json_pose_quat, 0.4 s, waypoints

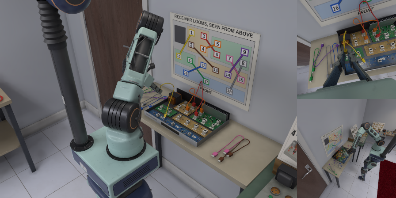R 509 354 157, 64 0 -77, 1 -100 1, 12. Base. Camera -389 -675 991, 52 65 -55, 75 -66 -6
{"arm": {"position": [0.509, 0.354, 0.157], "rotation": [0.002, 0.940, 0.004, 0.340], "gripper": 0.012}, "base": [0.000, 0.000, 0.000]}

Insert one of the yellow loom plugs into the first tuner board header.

{"arm": {"position": [0.523, 0.364, 0.092], "rotation": [-0.002, 0.923, 0.002, 0.384], "gripper": 0.000}}
